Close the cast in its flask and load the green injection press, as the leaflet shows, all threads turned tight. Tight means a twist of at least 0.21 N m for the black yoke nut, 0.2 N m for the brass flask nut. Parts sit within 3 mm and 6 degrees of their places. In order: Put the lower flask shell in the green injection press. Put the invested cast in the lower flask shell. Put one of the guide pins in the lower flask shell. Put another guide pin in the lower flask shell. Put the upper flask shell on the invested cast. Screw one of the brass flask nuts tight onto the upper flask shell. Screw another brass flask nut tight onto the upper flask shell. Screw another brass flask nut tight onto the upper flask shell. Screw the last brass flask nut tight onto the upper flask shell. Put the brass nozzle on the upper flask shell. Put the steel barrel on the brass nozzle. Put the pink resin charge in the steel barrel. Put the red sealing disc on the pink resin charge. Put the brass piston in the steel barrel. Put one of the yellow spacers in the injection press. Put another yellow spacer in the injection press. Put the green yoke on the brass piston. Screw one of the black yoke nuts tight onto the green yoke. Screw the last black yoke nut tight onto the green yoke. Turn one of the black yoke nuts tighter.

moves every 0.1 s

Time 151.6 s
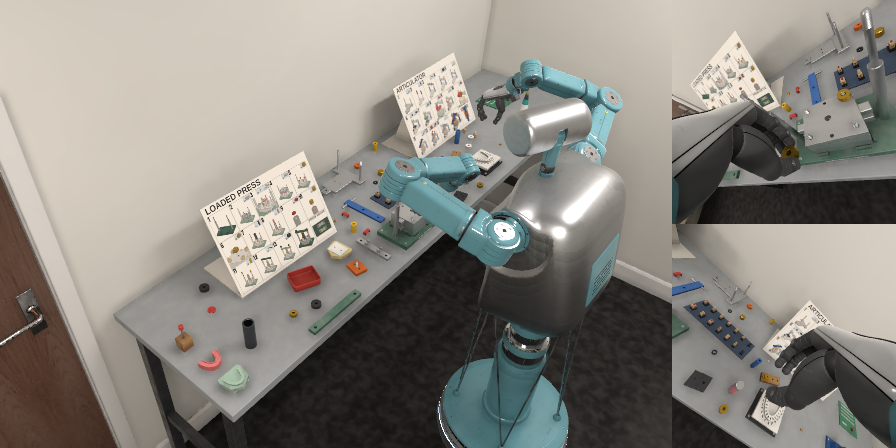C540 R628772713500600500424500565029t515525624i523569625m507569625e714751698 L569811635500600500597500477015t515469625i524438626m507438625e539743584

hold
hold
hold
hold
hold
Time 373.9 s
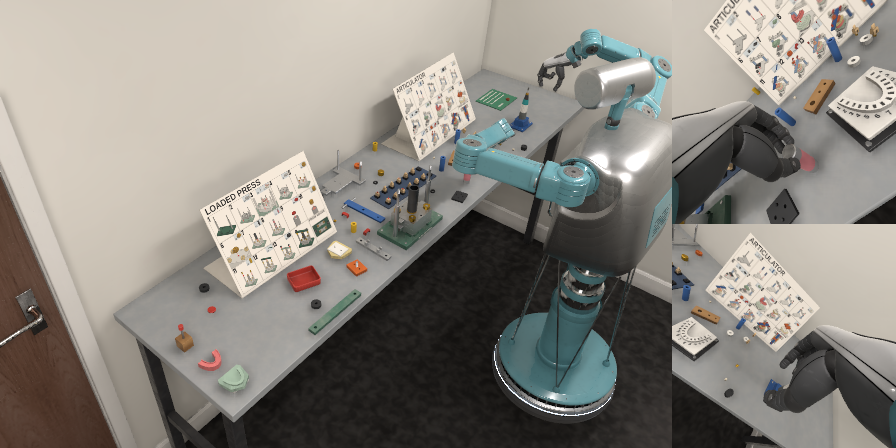C540 R693771771500600501425500566025t515519624i515574626m507543574e778752756 L618824719500600500575500434018t515469624i523435625m506437625e598763642

L498468498
L496458495i500503499e496475492
L492452491e493471485
L487451487e492472480
L483453482
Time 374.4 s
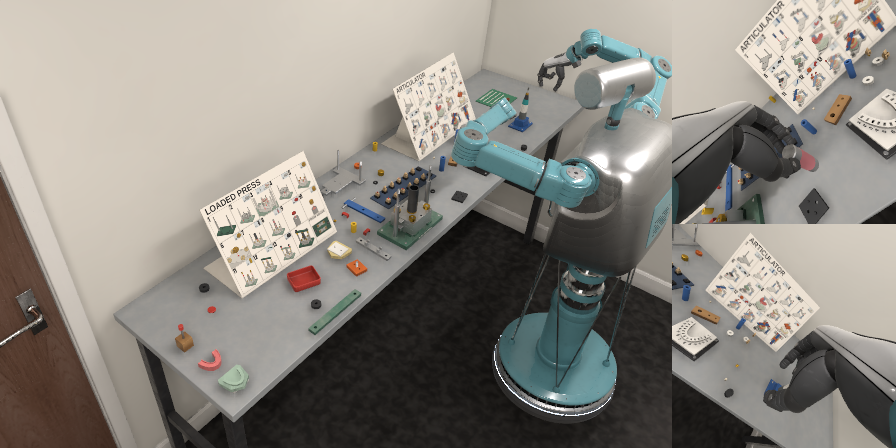C540 R693771771500600501425499566025t515519624i515574626m507543574e778752756 L614801715500600500575500434018t515469624i524435625m506437625e595751636

L480456478
L477460474
L474463472
L472467469
L470470467e493490459
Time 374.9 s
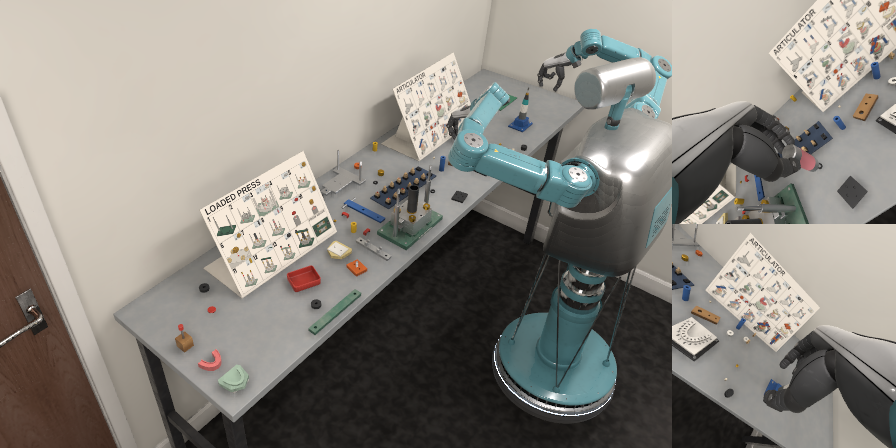C540 R693771771500600501425500566025t515519624i515574626m507543574e778752756 L601782700500600500575500434018t515469624i524435625m506437625e590743618

L468474466t499493498m501503499e495491458
L467477465
L466481463
L466483462t500492498i499504499m500504499
L465487462t501491498i499505499
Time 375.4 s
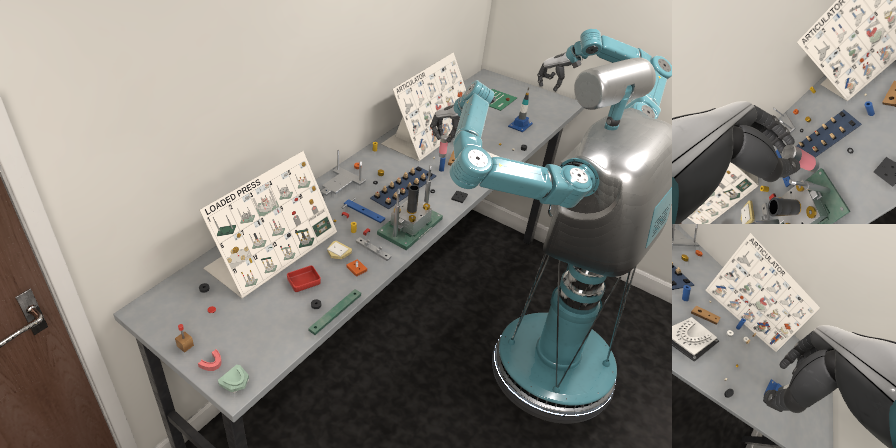C540 R693771771500600501425499566025t515519624i515574626m507543574e778752756 L584771680500600500575500434018t514469624i524435625m507436625e589742596

L464491462t501490497
L464496461m499505498
L464502461e506510465
L466510462m500505498e508510465
L469518466
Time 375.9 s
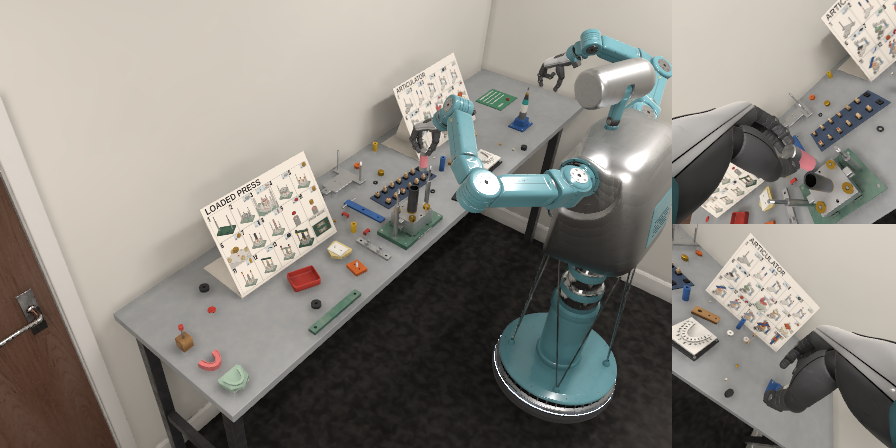C540 R693771771500600501425499566025t515519624i515574626m507543574e778752756 L565772660500600500575500434018t515469624i524435625m506436625e591747577

L478524476
L488526487
L496521496
L499513499
L500506500
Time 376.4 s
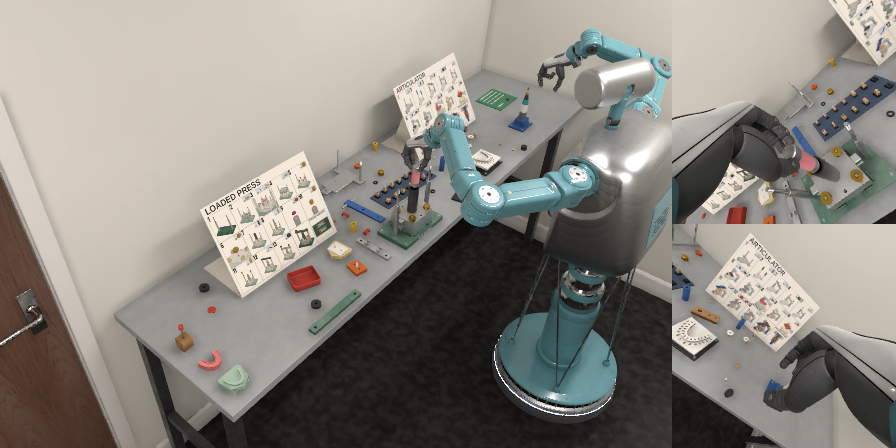C540 R693771771500600501425500566025t515519624i515574626m507543574e778752756 L561782655500600500575500434018t515469624i524435625m507436625e593753570

L500502500
hold
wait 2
L500500500501500500500
L500502499503500501500
L500504498503500502500
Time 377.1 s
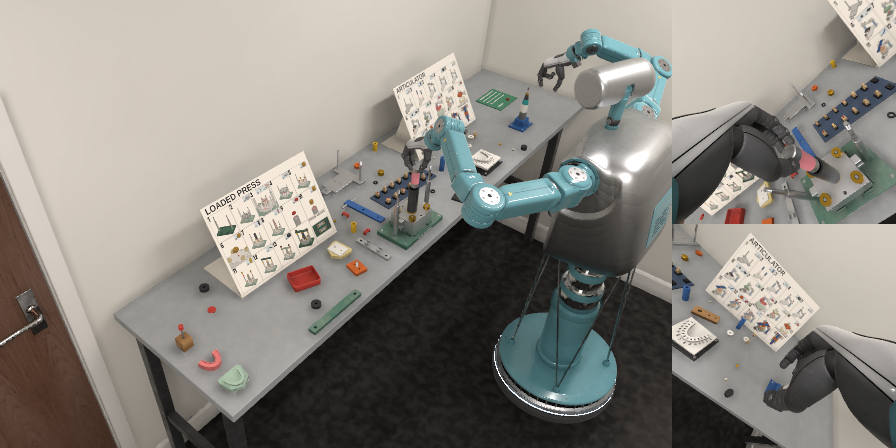C540 R693771771500600501425500566025t515519624i515574626m507543574e778752756 L561783655499600503575503434018t515469624i524435625m507436625e594753568

L500505499502500501500
L501506500t502491498
L500506500
L500505500
L500505500
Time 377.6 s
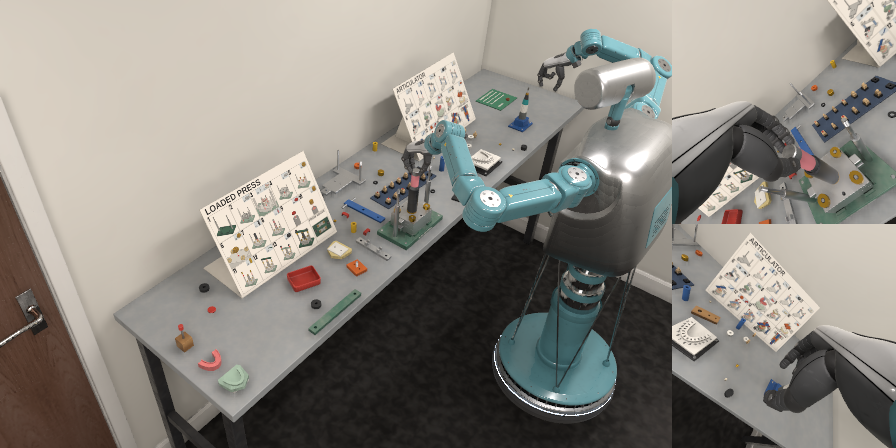C540 R693771771500600501425500566025t515519624i515574626m507543574e778752756 L561786655498600504575504434018t516469624i524435625m507437625e594755567

L500506500t500494499i499504499m500503499
L500506500
L500506500
L500506500t501493498
L500506500
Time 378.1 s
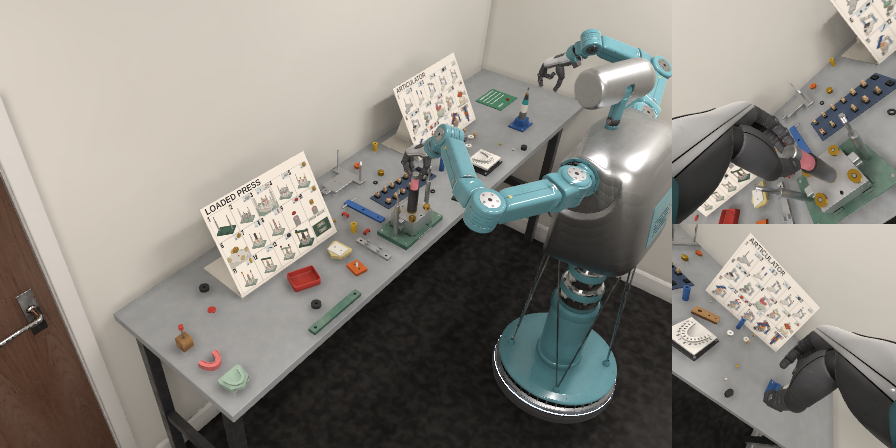C540 R693771771500600501425500566025t515519624i515574626m507543574e778752756 L561789655499600504575503434018t515469625i524435625m507437625e595756566

L500505500
L500505500
L500506500
L500506500
L500505500
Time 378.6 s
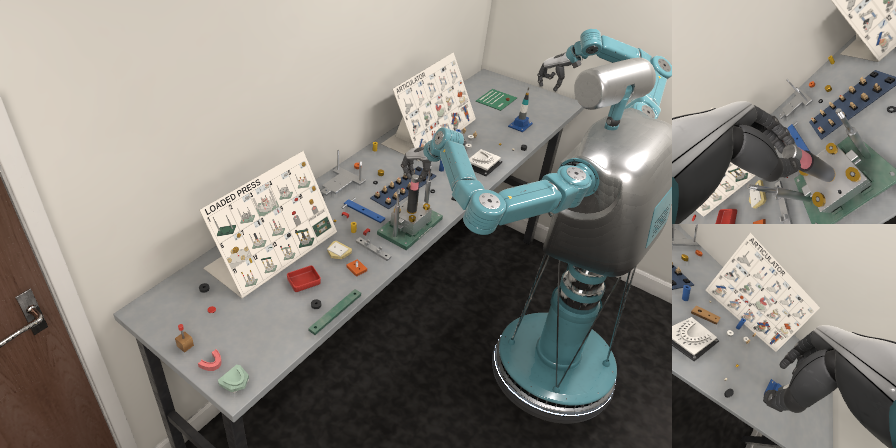C540 R693771771500600501425500566025t515519624i515574626m507543574e778752756 L561792655498600504575503434018t516469624i524435625m507437625e595757566

L500505500
L500506500
L500506500
L500506500
L500506500
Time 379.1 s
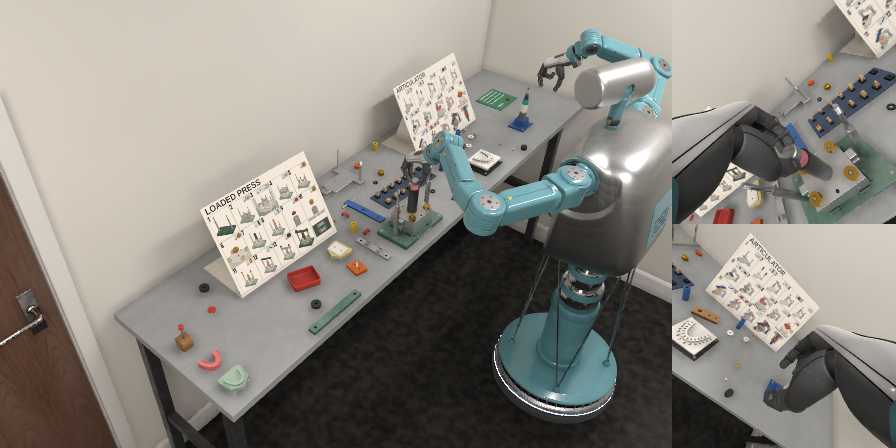C540 R693771771500600501425500566025t515519624i515574626m507543574e778752756 L561795655498600504575504434018t516469624i524435625m507437625e595757566

L500505500
L500505500
L500506500
L500506500
L500506500
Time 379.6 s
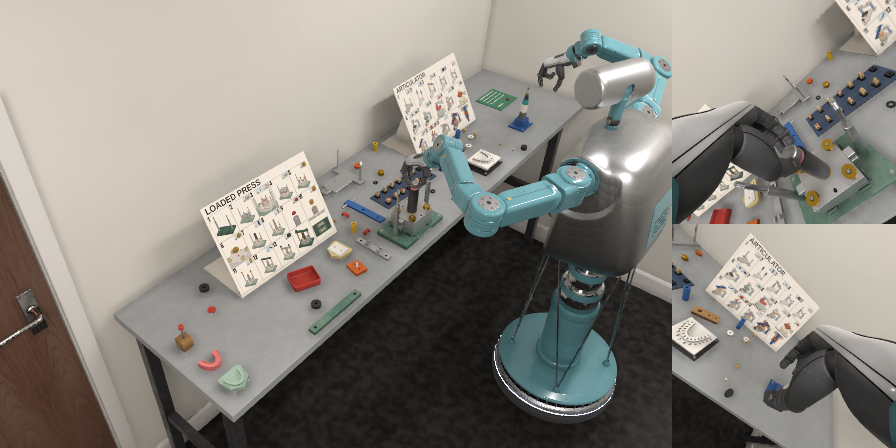C540 R693771771500600501425500566025t515519624i515574626m507543574e778752756 L561798655498600504575504434018t516469624i524435625m507437625e595758565

L500506500t500494498
L500505500
L500504500
hold
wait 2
Lt500497499i500502499m500501499
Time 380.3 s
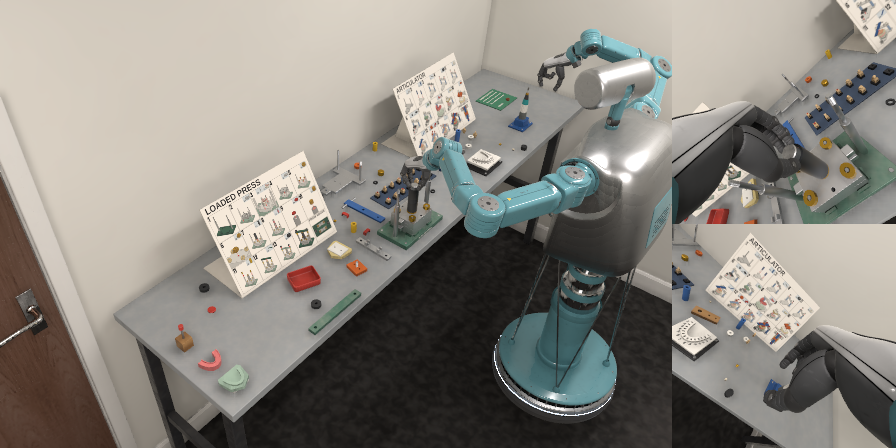C540 R693771771500600501425500566025t515519624i515574626m507543574e778752756 L561800655498600504575504434019t515470624i524436625m507437625e595759565

Lt500501500i500501500m500501500
Li500499500m500499500
Lt500501500i500498500m500498500
Lt500502500i500497500m500497500
Lt500503500i500497500m500497500
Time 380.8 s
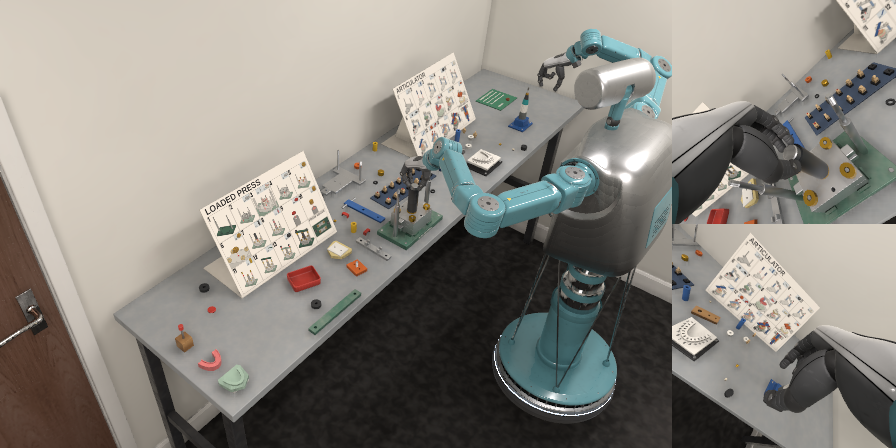C540 R693771771500600501425500566025t515519624i515574626m507543574e778752756 L561800655498600504575504434023t515472624i524433625m507434625e595759565

Lt500506500i500495500m500494500
hold
hold
hold
L500497500
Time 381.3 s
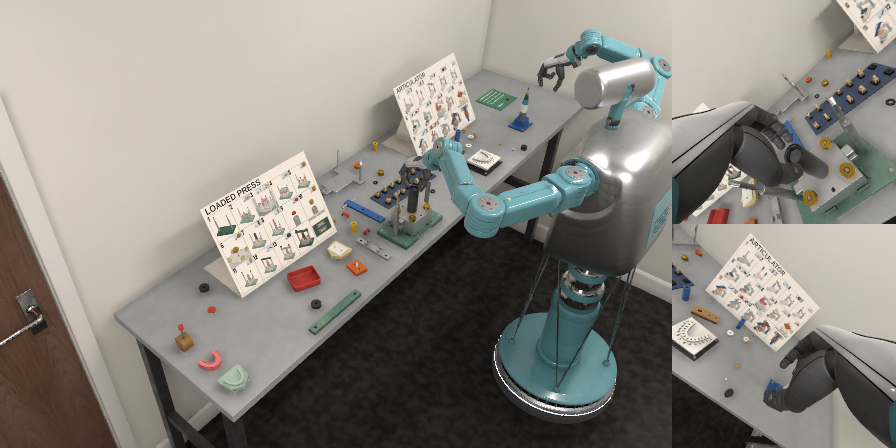C540 R693771771500600501425500566025t515519624i515574626m507543574e778752756 L561800655498600504575504434034t515477624i524429625m507429625e595759565

L500491500
L500490500
hold
hold
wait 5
Lt500501500i499498500m500501500
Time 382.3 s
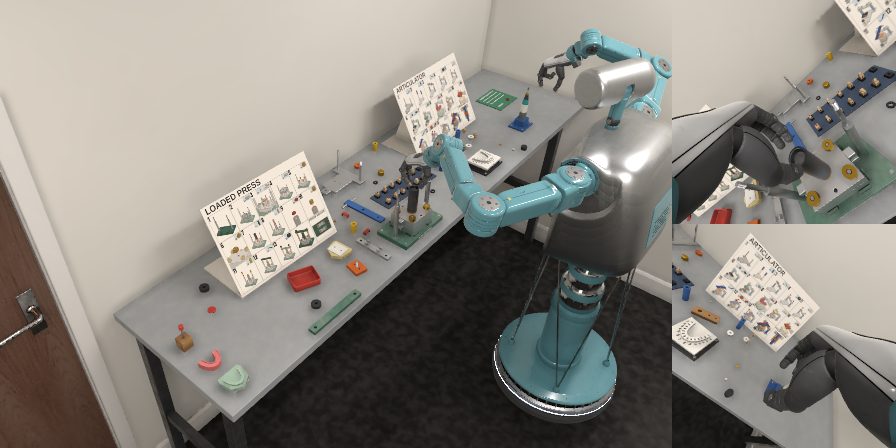C540 R693771771500600501425500566025t515519624i515574626m507543574e778752756 L561797655498600504575504434034t515477624i524428625m507429625e595758565

Lt500508502i498490502m499508496
Lt500521502i496478502m498524477
Lt500529500i493472499m499525462
Lt501526497i495478496m499515462
Lm500506476
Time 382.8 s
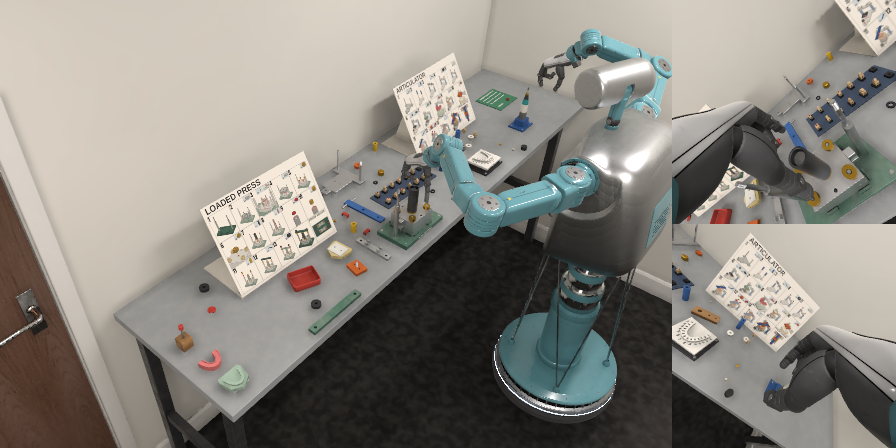C540 R693771771500600501425500566025t515519624i515574626m507543574e778752756 L561797655498600504575504434063t515506625i518400626m505455588e595758565

Lt500507498i497495498m501502490
Lm501501494
Lm501500495
L497499498t500495501i500506500
L491496494t500489501i500512501
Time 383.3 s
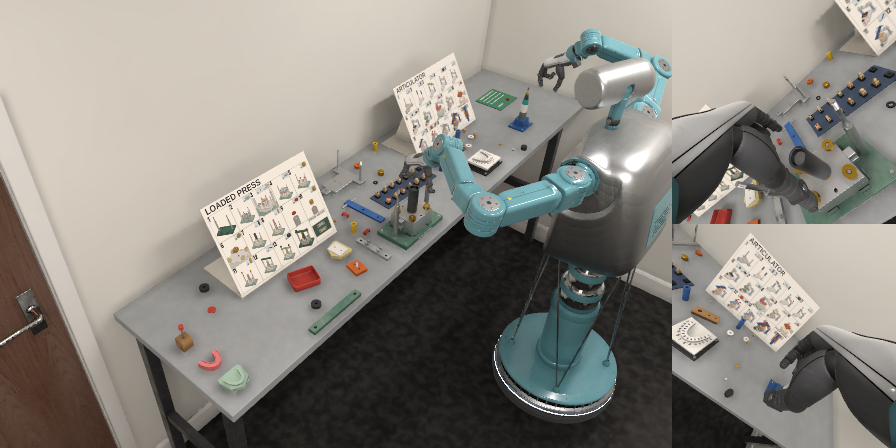C540 R693771771500600501425500566025t515519624i515574626m507543574e778752756 L560797655498600503575503434069t515511623i515398625m506457575e595758565

L483491487499500500500t500488501i500512500
L474486480498500499500t500489499i500512492
L470485478498500499500t500489493i500512484
L472486479t500488486i501511484
L478488484499500500500t500489484i501509490
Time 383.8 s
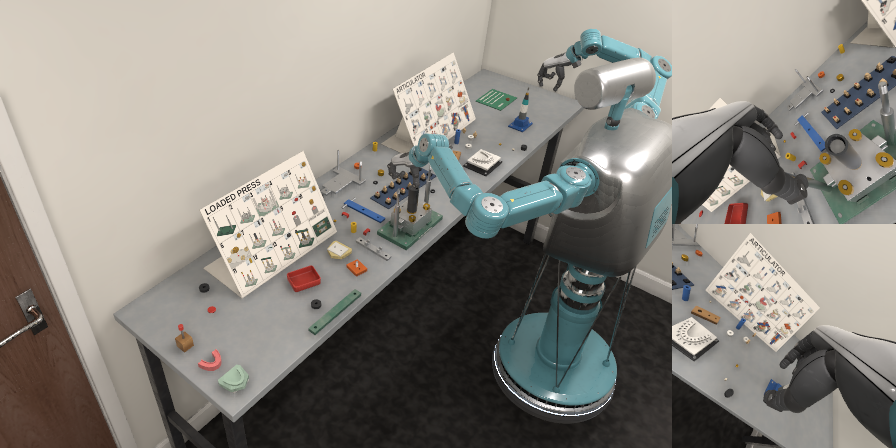C540 R693771771500600501425499566025t515519624i515574626m507543574e778752756 L548791645500600501575501434037t516491618i516421611m506457574e596757563

L485492489t501490489i501503497
L492495494499500500500t500495494i500503499
L497498497t500497498i500503500
Lt500497500i500501500
Lt500498499i500502499m500500499
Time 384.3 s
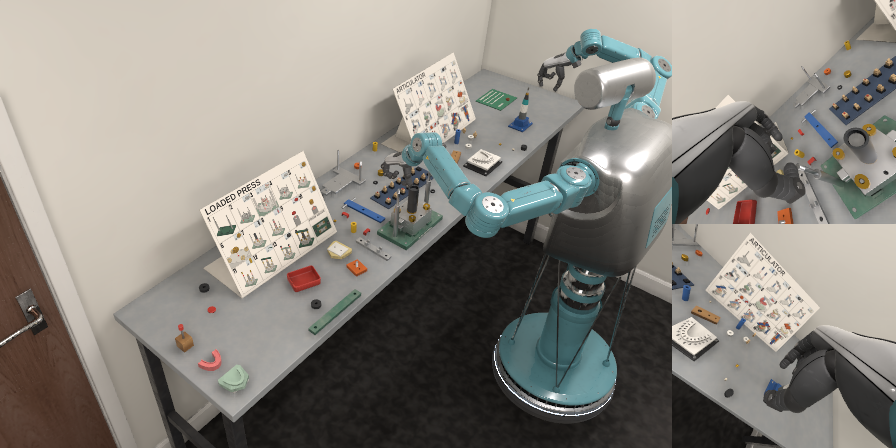C540 R693771771500600501425500566025t515519624i515574626m507543574e778752756 L544788642500600500575500434024t516481607i516427608m506457574e596757563

Lt500499500i500501500m500499500
hold
Lt500498500i500503500m500500499 B501504500
Lt500499500i500501500m500501500 B503510500
Lt501499500 B505516500
Li500499500m500500501 B508522500
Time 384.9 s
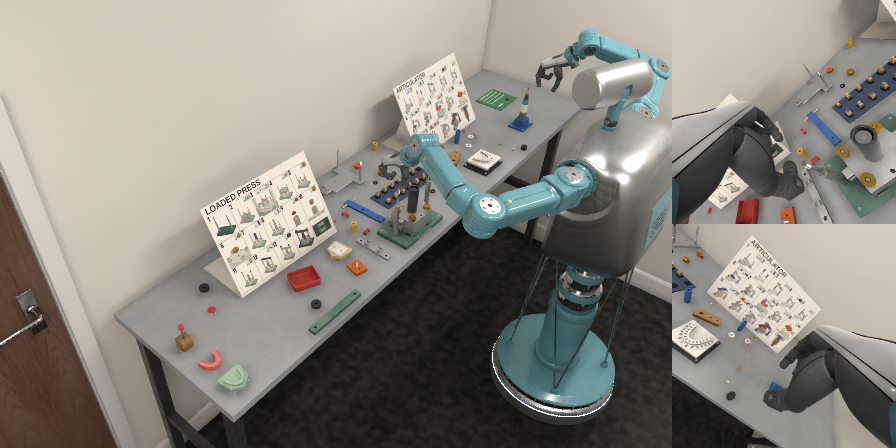C540 R689771769500600501425499566025t515519624i515574626m507543574e775752754 L541788640500600500575500434021t516479606i517429607m506457574e593757561

B510529500
B511535500
B513540500
B515545500
B516550500
